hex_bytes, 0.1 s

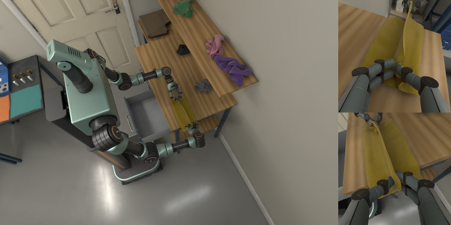R 74 1309 535, -17 68 71, 99 12 11, 0, tips 0 -8 145, 12 6 147, -12 8 147. L -15 1308 752, 35 68 -64, -81 -12 -57, 0, tips 0 7 144, 12 -8 145, -12 -9 146. Base. Camera 2148, -6 90 44, 100 6 0

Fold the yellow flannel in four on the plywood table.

80280A7FB800800800B078007C57FE80081C8008008408008067F17F8800800800AC08008427FD8007DD8028007BE802800800800
